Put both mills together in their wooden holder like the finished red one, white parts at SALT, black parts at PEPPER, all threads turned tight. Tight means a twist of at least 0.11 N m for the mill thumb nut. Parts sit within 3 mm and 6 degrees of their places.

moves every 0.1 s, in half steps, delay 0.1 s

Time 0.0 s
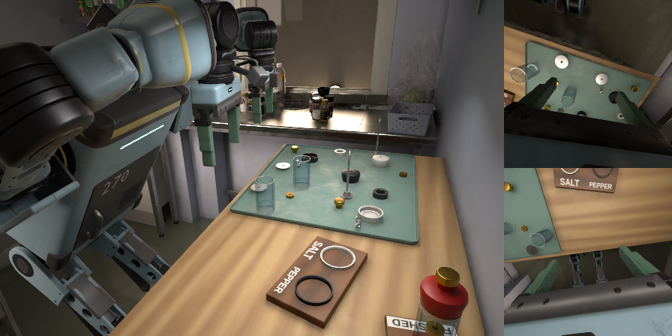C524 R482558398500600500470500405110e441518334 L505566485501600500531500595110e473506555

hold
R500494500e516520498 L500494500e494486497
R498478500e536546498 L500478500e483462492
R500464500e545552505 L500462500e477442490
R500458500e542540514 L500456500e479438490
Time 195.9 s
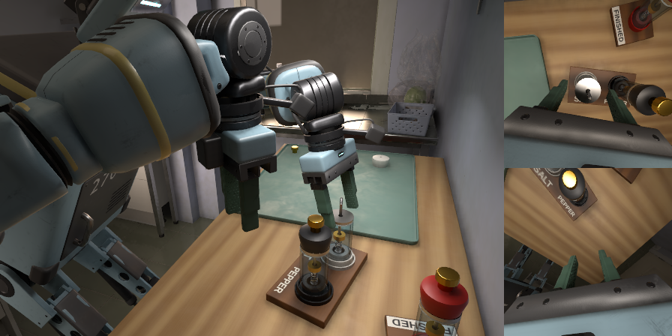C524 R492562346500600500549500413039e437530297 L536585381521596481433500426073e501542464

L467454530
L462450536
L469448531
L482458524
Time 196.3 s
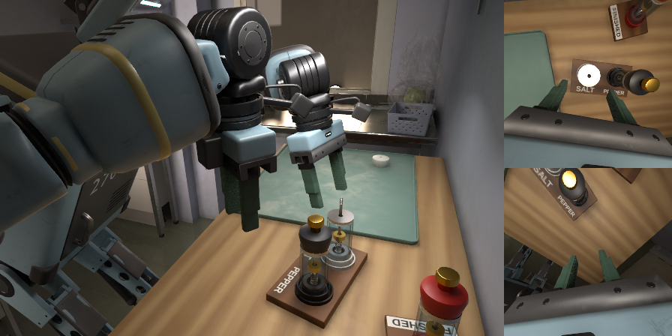C524 R492562346500600500549500413039e437530297 L530576386521596481433500426073e503537471

L500472522500498500500
L522488536500494498500
L539500560498490498500
L553512583496486496500
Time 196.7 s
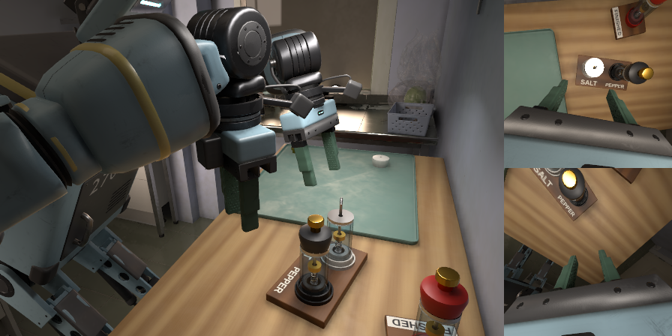C524 R492562346500600500549500413039e437530297 L530569392522596481434501425073e503534476

L563520596495486494500
L565524600497484494500
L567524599497484494500
L565526602496484496500e493516585
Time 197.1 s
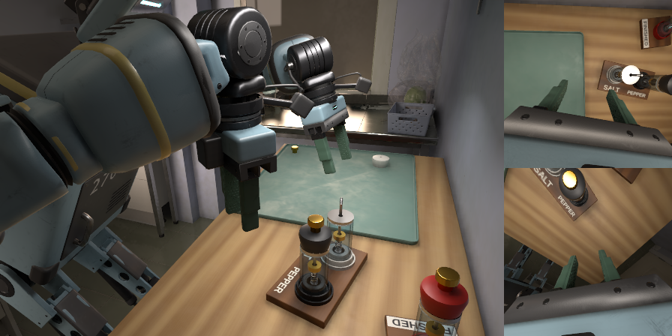C524 R492562346500600500549500413039e437530297 L542572412528594481443501418073e505538494

L567528603495484494500e489514582
L565528602497484494500
L565526600497484494500
L565530602497484494500
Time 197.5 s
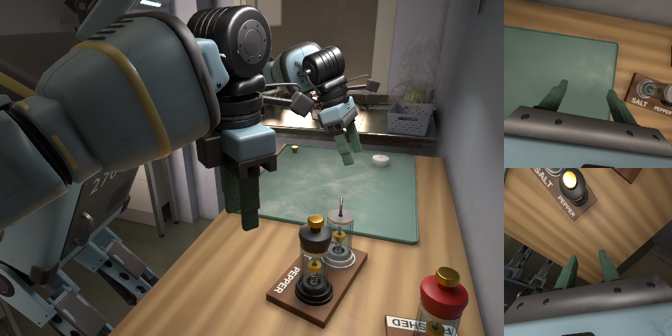C524 R492561346500600500549500413039e437530297 L556578434534592482453500412073e503542511

L567526601497484494500
L567526603497484494500
L565526602497484492500
L565528602499484492500
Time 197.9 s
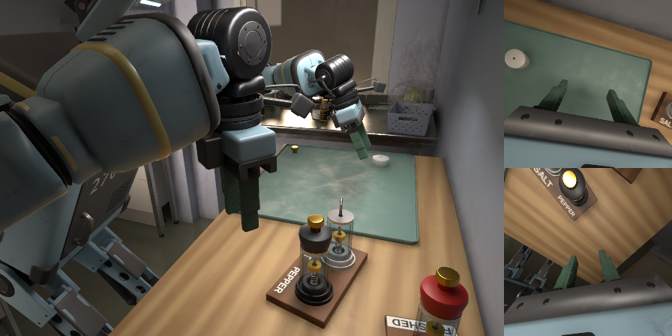C524 R492562346500600500549500413039e437530297 L571584456539591484464500407073e499546522

L565528602499484492500
L565530602497484494500
L563532598497484494500
L556532589499486494500e497508506
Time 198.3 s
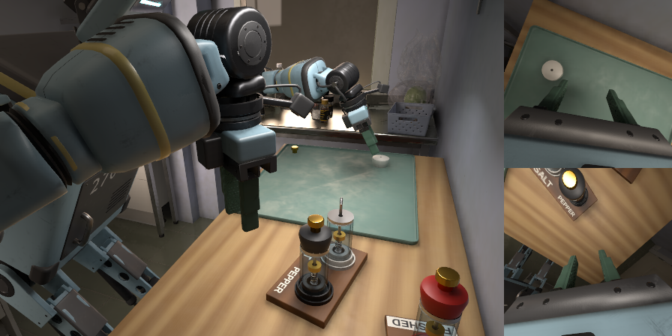C524 R492562346500600500549500413039e437530297 L584590478545588488475500403073e496550528

L546532571501488494500
L533528549499492494500
L519524524
L507518511
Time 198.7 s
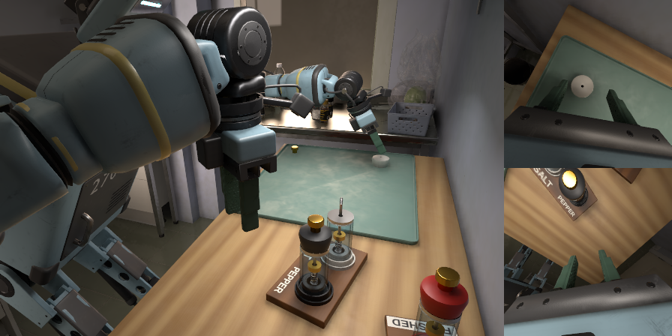C524 R492562346500600500549500413039e437530297 L594597494549587492483500401073e496552529

hold
hold
hold
L500510498
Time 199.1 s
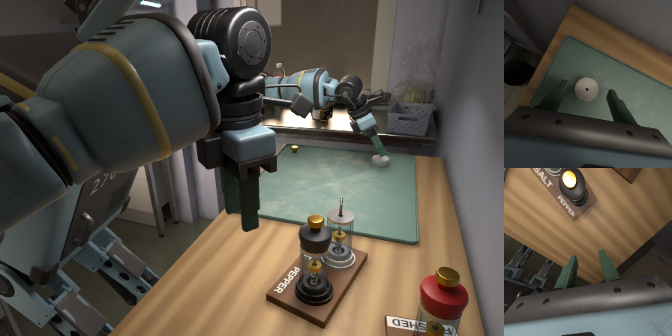C524 R492562346500600500549500413039e437530297 L595599495550586491484500401073e496553528

L500522498
L500536498
L500540500
L500534500
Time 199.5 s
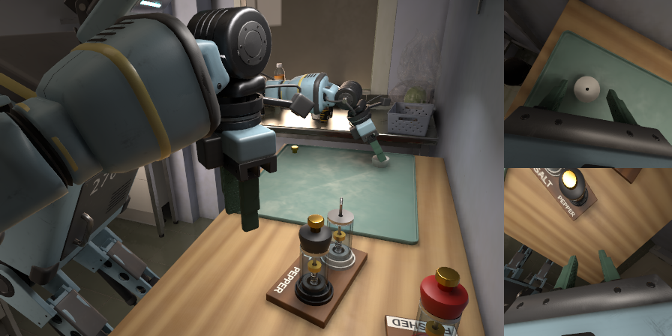C524 R492562346500600500549500413039e437530297 L595605495550586492483500401073e496555528

L500524500
hold
hold
L500500500
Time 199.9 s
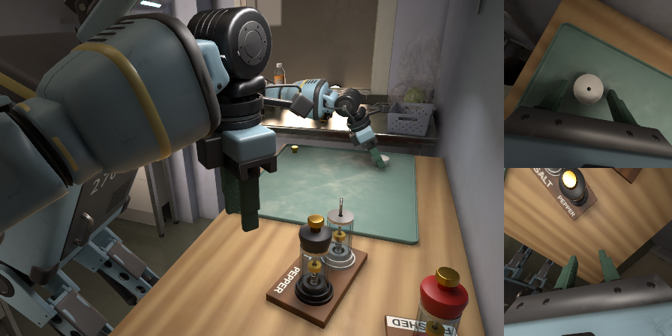C524 R492562346500600500549500413039e437530297 L595609495550586492484500401073e496558528

hold
L500500500500498500474
hold
hold
hold
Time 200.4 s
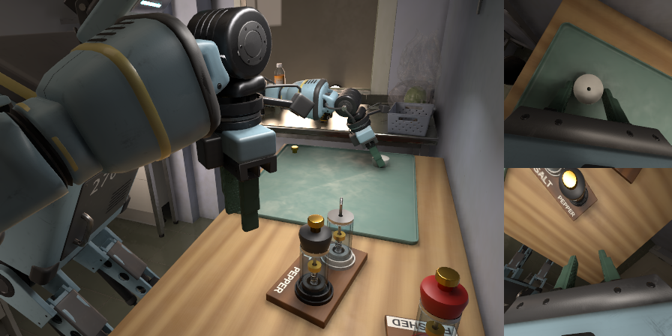C524 R492562346500600500549500413039e437530297 L595609495550586492484500401051e496558528

L500498500
L500488500
L500472500500500500496
L500456500
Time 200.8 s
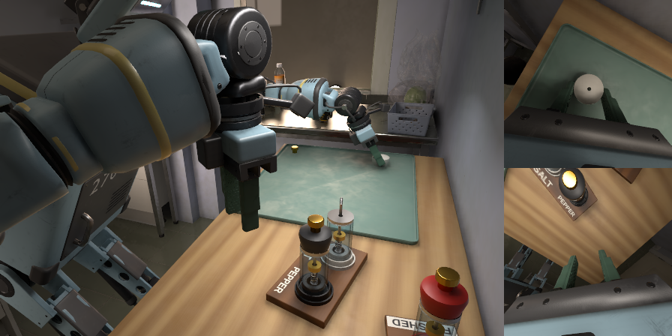C524 R493562346500600500549500413039e437530297 L595607495550586492484500401051e496557528

L500446498
L491450487500502500500
L481458470
L464464444500504500500
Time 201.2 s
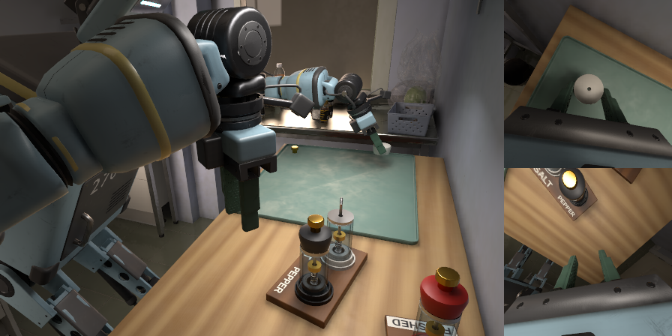C524 R492562346500600500549500413039e437530297 L594597493550586492484500401051e496553529

L449464419500506500500
L439466404500506502500
L437470400500506502500e505480489
L437474398500506500500
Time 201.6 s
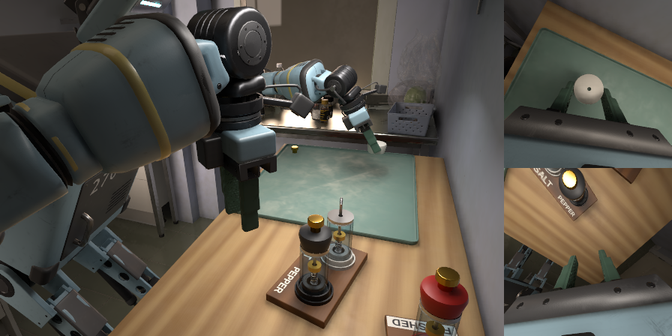C524 R492562346500600500549500413039e437530297 L583590475550586490480500402051e496550529

L437476398500506500500
L435476398500506502500
L435474398500506500500
L435476398500506500500
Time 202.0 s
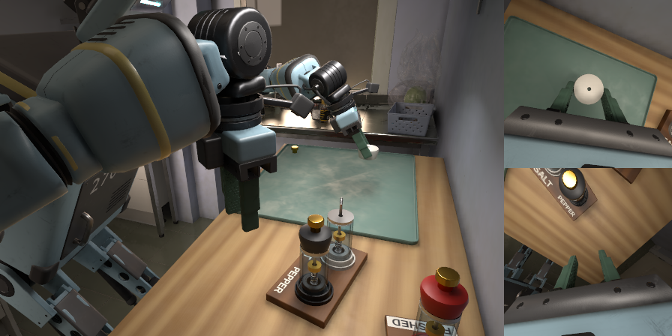C524 R492562346500600500549500413039e437530297 L569584453549586488476500403051e498547524

L437476398500506500500e520482444
L437474398500506500500e518480442
L435476398500506502500e517480432
L435476396500506502500e514482426
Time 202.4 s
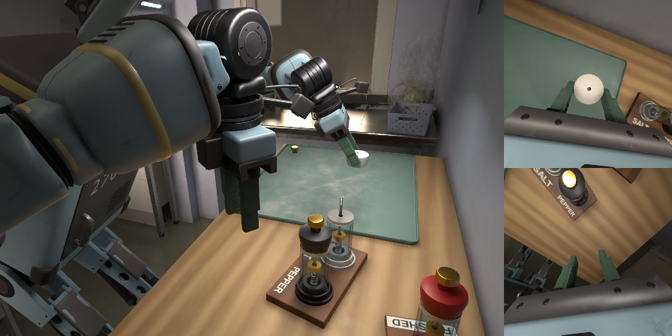C524 R492562346500600500549500413039e437531297 L556579431549586486472500404051e502544513

L437476398500508500500e512484420
L437476398500508500500e507484419
L437474398498506500500e503480413
L435476400498506500500e497478416
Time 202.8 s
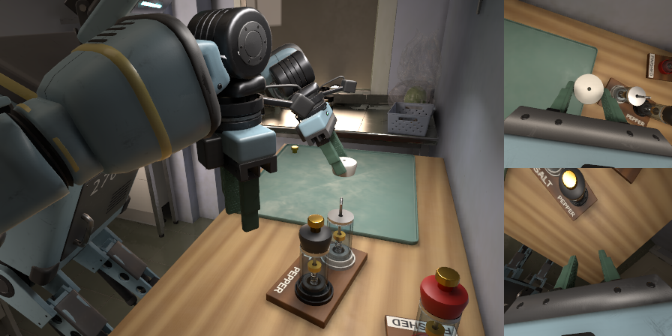C524 R492562346500600500549500413039e437531297 L542574409548586484467500406051e505540496

L437476404500506500500
L447482419500504500500
L459486434500504500500
L473488457
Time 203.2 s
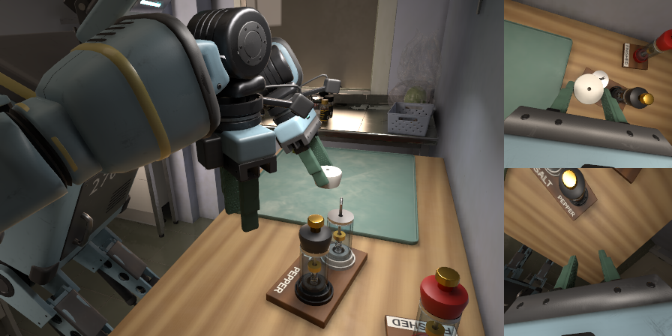C524 R492562346500600500549500413039e437530297 L530569390547586482464500407051e504536478

L483492474498502500500
L493498489
hold
L500500500
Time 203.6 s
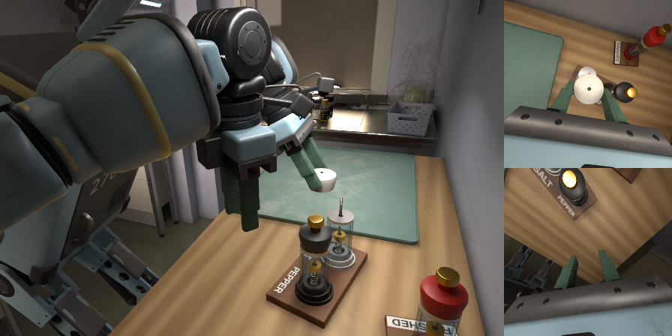C524 R492562346500600500549500413039e437530297 L527568385547586480462499407051e502535471

hold
L502500500
L512502495
L523504489
L533506486
L536508484
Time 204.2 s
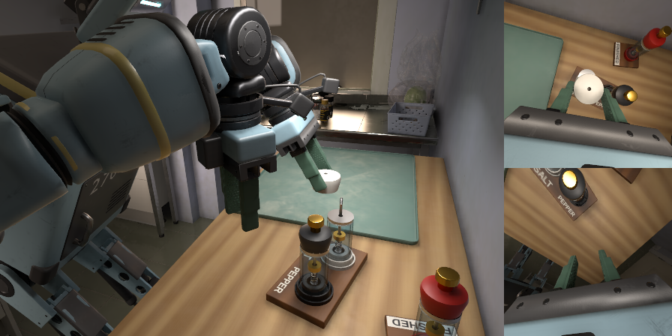C524 R492562346500600500549500413039e437530297 L529568384547586481462500407051e502535470

L529512489
L515516492
L506520497
L502526500
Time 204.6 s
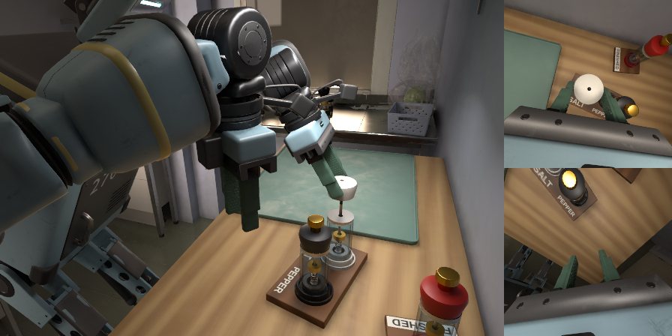C524 R492562346500600500549500413039e437530297 L535571381547586481462499407051e502537468

L500534500
L500540500
L500534500
L498524500
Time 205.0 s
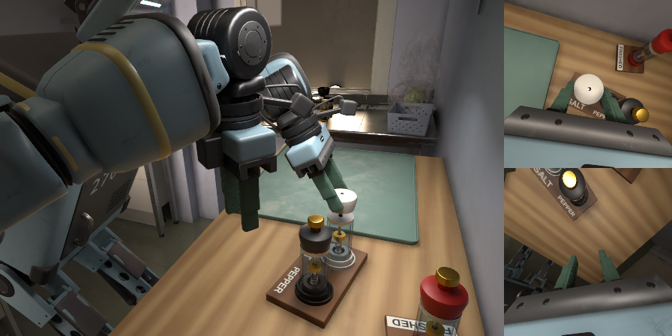C524 R492562346500600500549500413039e437530297 L535578381547586481462500407051e502540468

L498512500
hold
hold
L500500500502500500517
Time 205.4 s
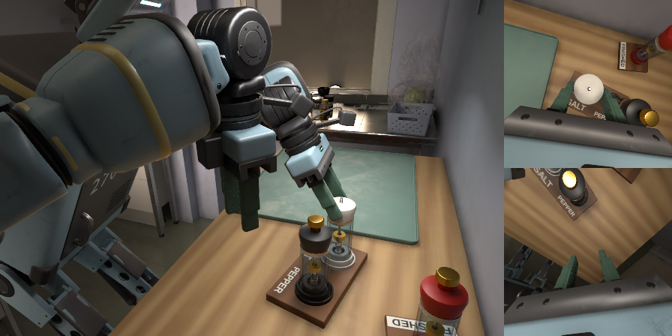C524 R492562346500600500549500413039e437530297 L535581381547586481462500407051e502542468

hold
hold
hold
L500498500
L498486502
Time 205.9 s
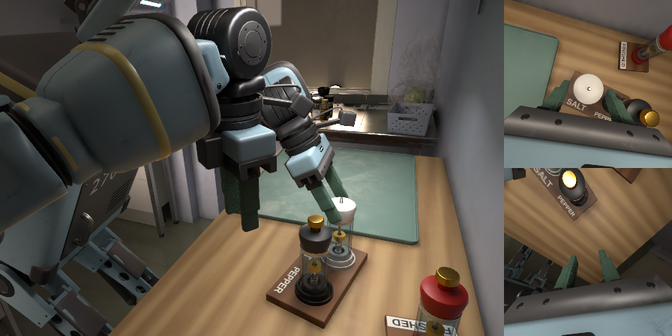C524 R492562346500600500549500413039e437530297 L535581381547586481462500407068e502542468

L490472505
L469458513
L450450521
L454446521
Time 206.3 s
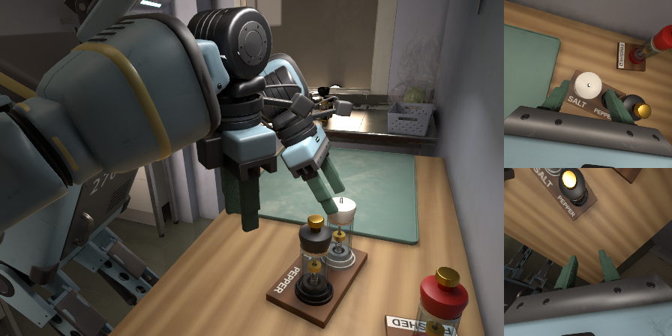C524 R493562346500600500549500413039e437530297 L532576382547586481462500407068e502539469

L467452516
L486466522
L498484536
L505498568500498500500
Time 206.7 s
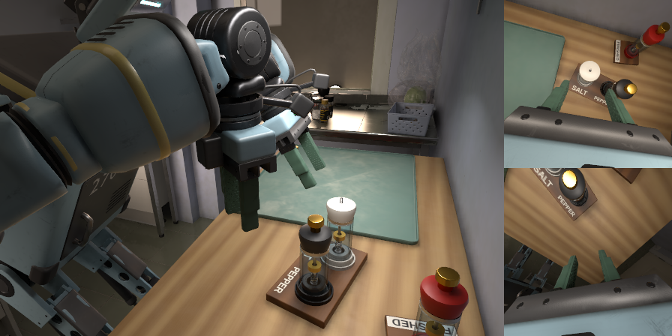C524 R492562346500600500549500413039e437530297 L525566387547586481462500407068e503534473

L508508594
L508516614500498500500e508510614
L507524622500496502500
L507526624
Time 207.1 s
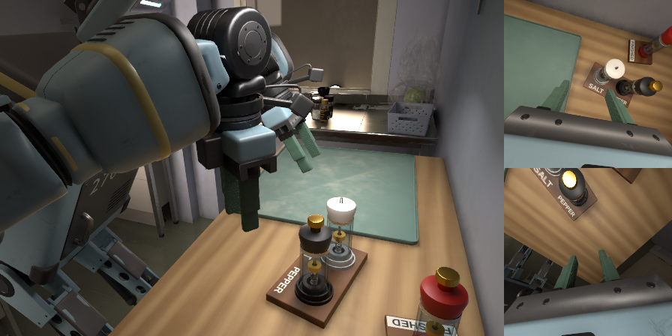C524 R492562346500600500549500413039e437530297 L526567405548586481463500407068e505535491

L509528624500498500500
L509528624500496500500
L507528624
L507528624502498502500e448518618
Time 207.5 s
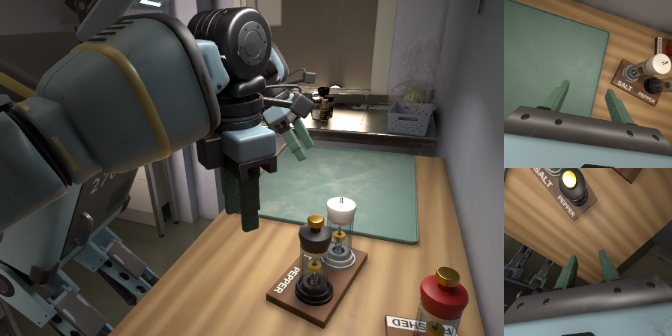C524 R492562346500600500549500413039e437530297 L527573432548586482466499406068e501541518

L509528624502498500500e436514618
L509528624500496500500e427518608
L507528624e418518599
L507526624500496502500e410510594
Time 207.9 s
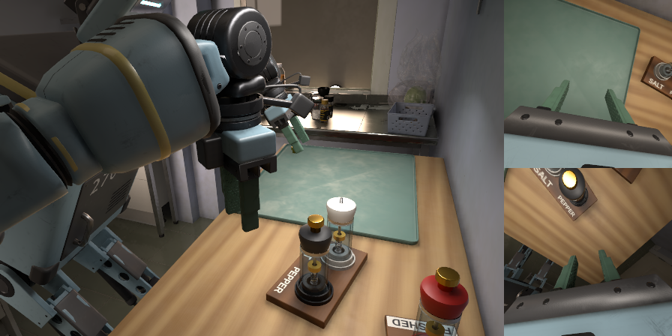C524 R492562346500600500549500413039e437530297 L529579459548586483468500405068e487545543

L507526624
L507528624502498500500
L509528624502496500500
L509528624500496500500
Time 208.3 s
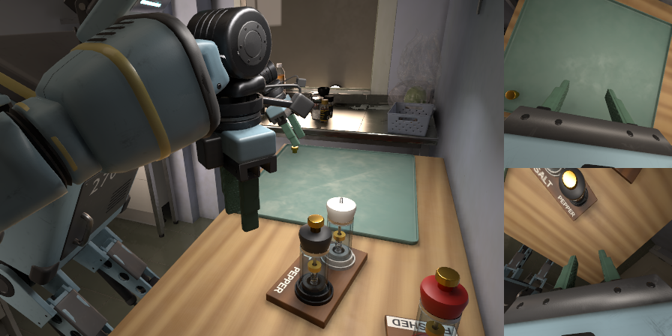C524 R492562346500600500549500413039e437530297 L530585486548586484469500405068e466547561

L507528624
L507530622500498500500
L508532616500496500500
L507534598
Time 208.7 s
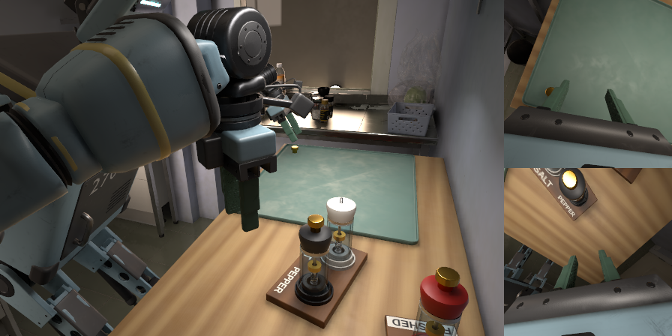C524 R492562346500600500549500413039e437530297 L532591512548586485471500404068e446547570

L504532578
L503528548502498500500
L502524522
L501514506
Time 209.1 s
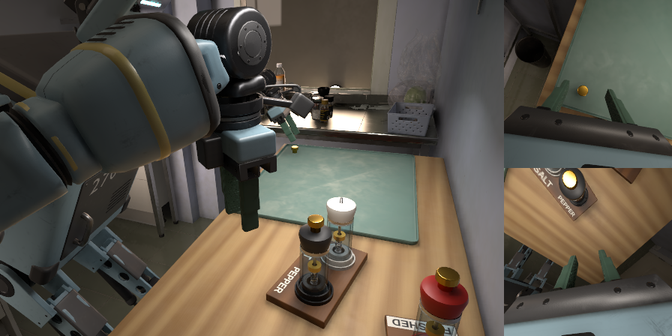C524 R492562346500600500549500413039e437530297 L533598530549586486473500404068e437545572

L500504502
hold
hold
L500508500500500500477
L500520498
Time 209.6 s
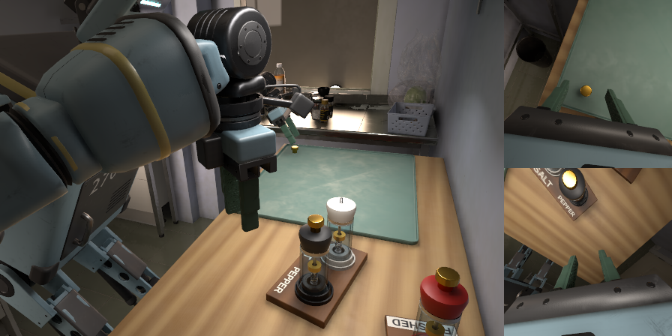C524 R492562346500600500549500413039e437530297 L533600531549586487473500404068e437545572

L500532500
L502538500
L500532500
L500522500
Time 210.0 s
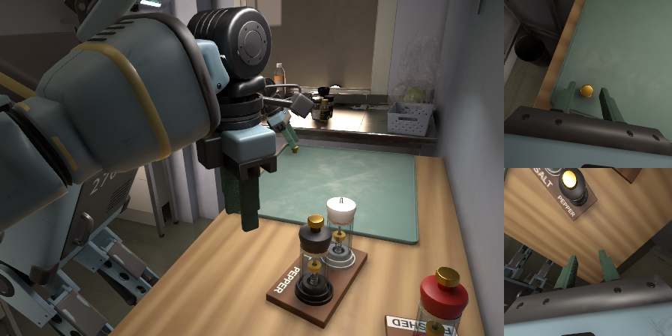C524 R492562346500600500549500413039e437530297 L533606530549586487473500404045e438546572

hold
hold
L500500500
hold
L500500500500500500474
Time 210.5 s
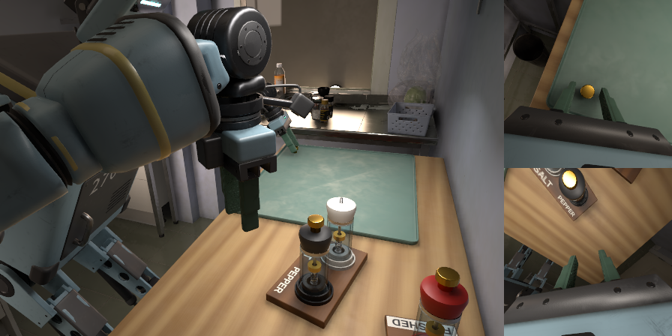C524 R492562346500600500549500413039e437530297 L533609530549586487473500404045e439546572

hold
hold
hold
L500498500
L500486500500500500493
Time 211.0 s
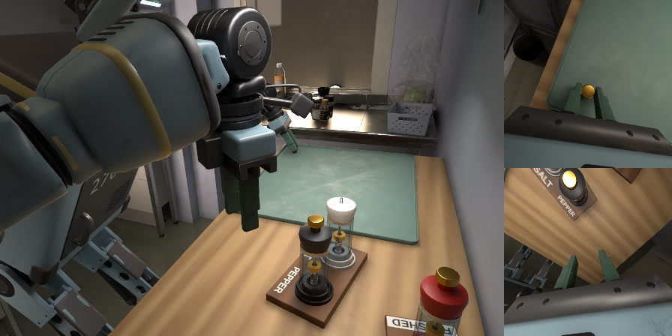C524 R492562346500600500549500413039e437530297 L533609530549586487473500404024e439546572

L500472500500500500504e494504503
L500456500e492502503
L500446498e496500502
L500448482
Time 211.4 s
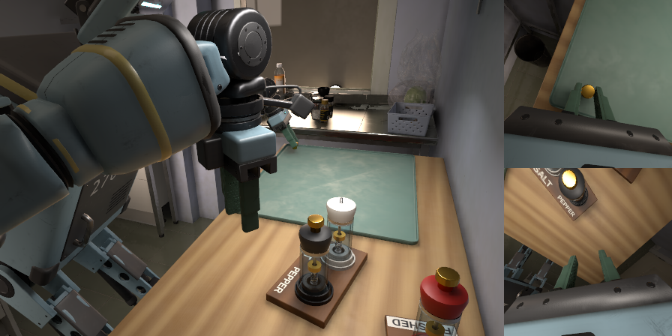C524 R492562346500600500549500413039e437531297 L533603530549586487473500404024e438546572

L498462460
L498466426500502500500
L499466400
L499470383500504500500
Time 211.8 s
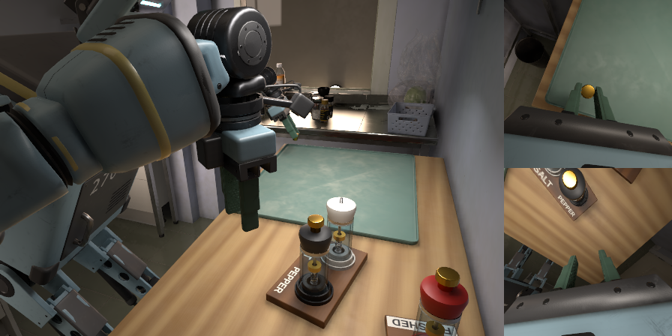C524 R492562346500600500549500413039e437530297 L533594522549586486473500404024e441546571

L499474379
L497476378498502500500e592500460
L497476376498502500500e595498450
L497476378500504500500
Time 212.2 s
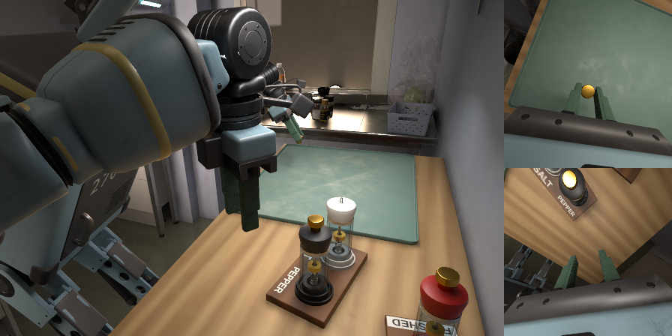C524 R492562346500600500549500413039e437530297 L533588496548586485471500404024e459548565

L497480378500504500500
L499480377
L499478375500502500500e591492410
L497478376500504500500e582482401
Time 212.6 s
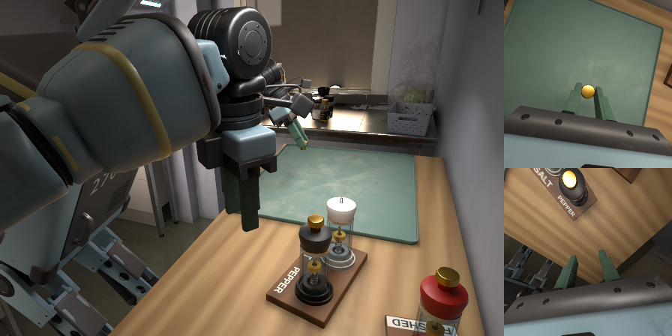C524 R492562346500600500549500413039e437530297 L532583469548586484469500405024e480548550

L497478376e573480394
L497478378498504500500
L497480378
L499476377500504498500
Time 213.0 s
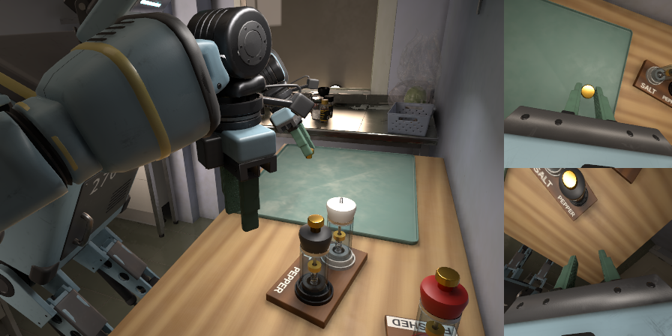C524 R492562346500600500549500413039e437530297 L532578443547586483467500406024e497544528

L497478376
L497478376500502500500e523478379
L497478378498504500500e512472384
L497478380e502476387
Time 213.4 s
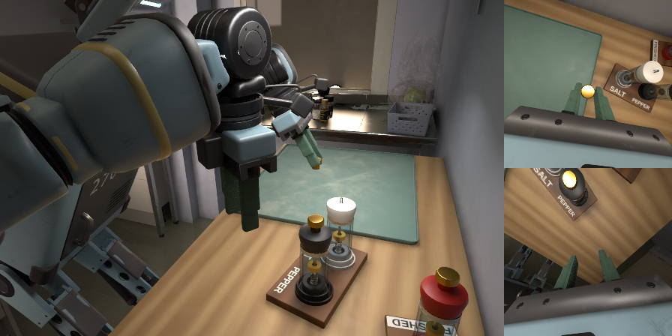C524 R492562346500600500549500413039e437531297 L532573416547586483465500406024e504540501

L498476384e494482388
L497484400500502500500
L497488420
L500488446500502498500
